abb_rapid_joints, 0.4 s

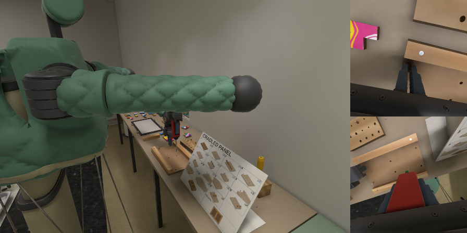R joints 88 16 -104 117 81 -78 101, 544 127 1048, -1 0 -100, 3 -100 0, 42. L joints 74 63 -114 117 62 -61 72, 565 350 835, 0 0 -100, 15 -99 0, 6. Torso joints 850. Base. Camera 250 -824 1515, 27 89 -36, 95 -31 -3
T_ROB_R: MoveAbsJ [88.2,16.3,-104.4,117.2,81.4,-77.7,100.6], vmax, fine, tool0;
T_ROB_R: g_MoveTo 41.9;
T_ROB_L: MoveAbsJ [74.2,63.1,-114.2,117.1,62.4,-60.6,72.0], vmax, fine, tool0;
T_ROB_L: g_MoveTo 6.3;
Set_torso [850.4];
Set_base [0.0,0.0,0.0];

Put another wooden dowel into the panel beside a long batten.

T_ROB_R: MoveAbsJ [88.2,16.3,-104.3,117.1,81.5,-77.7,100.5], vmax, fine, tool0;
T_ROB_R: g_MoveTo 31.8;
T_ROB_L: MoveAbsJ [73.4,62.6,-114.3,116.3,62.1,-60.0,72.0], vmax, fine, tool0;
T_ROB_L: g_MoveTo 0.3;
